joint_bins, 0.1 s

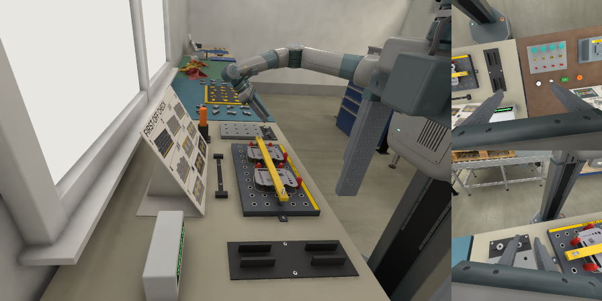R joints 96 58 -108 84 -59 113 -132, 465 -441 89, -67 13 -73, 31 95 -11, 39. L joints 123 58 -101 92 108 -107 35, 570 430 313, 0 0 -100, 0 100 0, 128. Torso joints 686. Base. Camera 746 580 485, -9 -87 -49, -100 7 6

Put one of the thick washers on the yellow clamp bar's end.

129 123 116 122 128 127 108 79 128 128 128 128 128 128 128 255 127 128 128 128
